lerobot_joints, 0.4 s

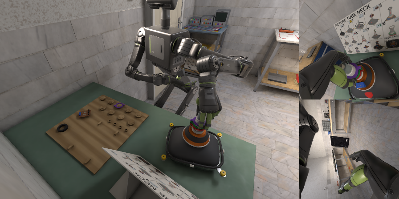R joints 40 -9 -90 95 -66 48 -119, 14 257 173, -94 11 34, -12 80 -59, 96, tips 15 -12 123, 21 106 124, 4 106 125, -13 107 122, -28 104 102. L joints 119 103 -102 112 58 -86 54, 355 583 223, 2 1 -100, -65 -76 -2, 50, tips 15 -14 124, 24 -79 125, 6 -79 125, -10 -41 59, -22 -40 53. Torso joints 379. Base. Camera 753 774 650, -47 -63 -62, -79 62 -3
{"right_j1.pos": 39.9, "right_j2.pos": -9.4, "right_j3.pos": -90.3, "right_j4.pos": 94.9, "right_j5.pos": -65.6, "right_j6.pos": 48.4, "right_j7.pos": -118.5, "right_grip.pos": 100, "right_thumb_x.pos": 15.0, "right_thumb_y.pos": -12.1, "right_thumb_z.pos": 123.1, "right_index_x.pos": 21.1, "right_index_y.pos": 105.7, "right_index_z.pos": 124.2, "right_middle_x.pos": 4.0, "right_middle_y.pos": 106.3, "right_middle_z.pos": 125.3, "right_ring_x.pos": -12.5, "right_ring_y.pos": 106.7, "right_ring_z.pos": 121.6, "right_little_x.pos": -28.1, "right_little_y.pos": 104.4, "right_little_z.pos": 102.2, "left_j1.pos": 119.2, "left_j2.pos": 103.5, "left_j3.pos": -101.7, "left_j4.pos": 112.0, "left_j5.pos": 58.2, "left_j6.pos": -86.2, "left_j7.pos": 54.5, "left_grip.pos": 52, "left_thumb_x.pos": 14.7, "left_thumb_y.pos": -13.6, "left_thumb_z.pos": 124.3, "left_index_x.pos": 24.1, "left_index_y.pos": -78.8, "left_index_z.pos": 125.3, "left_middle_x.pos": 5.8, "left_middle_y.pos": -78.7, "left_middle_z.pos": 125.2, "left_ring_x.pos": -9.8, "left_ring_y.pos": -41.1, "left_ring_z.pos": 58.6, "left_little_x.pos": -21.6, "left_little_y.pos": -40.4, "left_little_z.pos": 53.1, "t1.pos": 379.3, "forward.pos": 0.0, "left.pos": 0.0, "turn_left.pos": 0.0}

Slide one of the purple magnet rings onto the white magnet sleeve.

{"right_j1.pos": 39.9, "right_j2.pos": -9.4, "right_j3.pos": -90.3, "right_j4.pos": 94.9, "right_j5.pos": -65.6, "right_j6.pos": 48.4, "right_j7.pos": -118.5, "right_grip.pos": 100, "right_thumb_x.pos": 14.9, "right_thumb_y.pos": -12.0, "right_thumb_z.pos": 123.1, "right_index_x.pos": 21.1, "right_index_y.pos": 105.6, "right_index_z.pos": 124.3, "right_middle_x.pos": 3.9, "right_middle_y.pos": 106.3, "right_middle_z.pos": 125.3, "right_ring_x.pos": -12.6, "right_ring_y.pos": 106.7, "right_ring_z.pos": 121.6, "right_little_x.pos": -28.2, "right_little_y.pos": 104.3, "right_little_z.pos": 102.2, "left_j1.pos": 119.3, "left_j2.pos": 103.3, "left_j3.pos": -101.3, "left_j4.pos": 111.8, "left_j5.pos": 58.4, "left_j6.pos": -86.5, "left_j7.pos": 54.3, "left_grip.pos": 60, "left_thumb_x.pos": 15.3, "left_thumb_y.pos": -8.7, "left_thumb_z.pos": 124.4, "left_index_x.pos": 23.8, "left_index_y.pos": -83.2, "left_index_z.pos": 125.3, "left_middle_x.pos": 5.8, "left_middle_y.pos": -83.8, "left_middle_z.pos": 125.3, "left_ring_x.pos": -9.9, "left_ring_y.pos": -41.2, "left_ring_z.pos": 58.5, "left_little_x.pos": -21.3, "left_little_y.pos": -40.4, "left_little_z.pos": 53.0, "t1.pos": 379.3, "forward.pos": 0.0, "left.pos": 0.0, "turn_left.pos": 0.0}
